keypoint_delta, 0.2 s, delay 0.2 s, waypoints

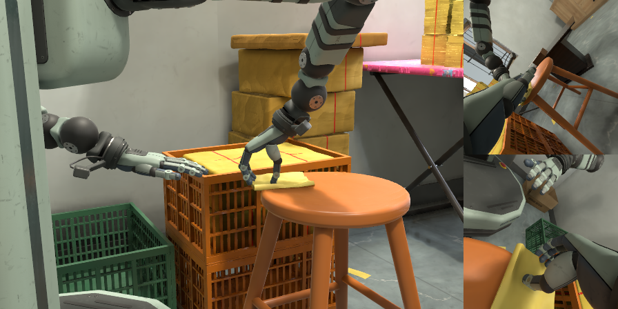R 55 286 1031, 1 100 0, -97 1 23, 35, tips 13 13 104, 18 62 105, 3 60 105, -11 59 102. L -131 295 942, 40 92 3, -92 40 3, 25, tips 47 -87 62, 22 -121 81, 4 -129 86, -15 -122 81. Camera 748, 0 22 98, 100 2 0

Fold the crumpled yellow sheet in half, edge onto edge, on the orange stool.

R467508508519489494588498477t503538489i500484496m500487497r500495500 L500500500497503501505499500t500500500i500500500m500500500r500499500
